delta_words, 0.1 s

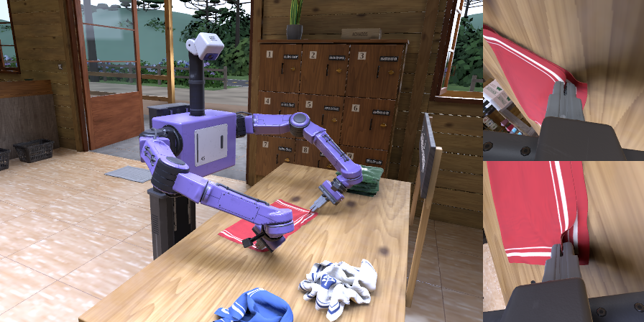R 78 590 1000, -18 74 65, 65 59 -48, 2. L 316 589 1290, -67 74 0, 56 51 -65, 2. Base. Camera 1414, 1 29 96, 100 -2 0

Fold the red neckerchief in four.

R up 1 tipaway 0 open 16 L up 1 tipaway 0 open 16 B500500500
